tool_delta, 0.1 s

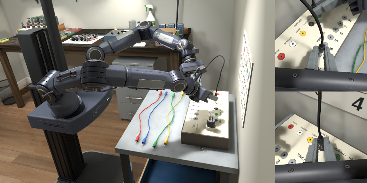R 287 528 894, 77 56 30, 37 0 -93, 11. L 246 527 1014, 15 66 -74, -98 0 -20, 11. Base. Camera 1492, -4 47 88, 100 9 0

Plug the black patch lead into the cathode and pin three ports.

R490499518500501500489 L491495516501501500489 B500500500
